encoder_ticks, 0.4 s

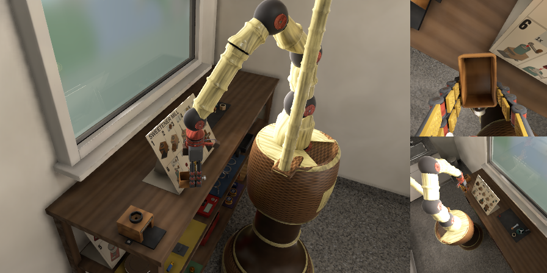R joints -63 8 34 106 -1 33 18, 246 416 953, 0 -2 -100, 71 -71 1, 55. Torso joints 265. Base. Camera -338 1153 1823, 48 -66 -58, -79 -61 4
1334,2135,2435,3250,2040,2427,2258,55,265,0,0,2048

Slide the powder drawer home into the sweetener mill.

1244,2251,2404,3116,2051,2473,2504,45,265,0,0,2048
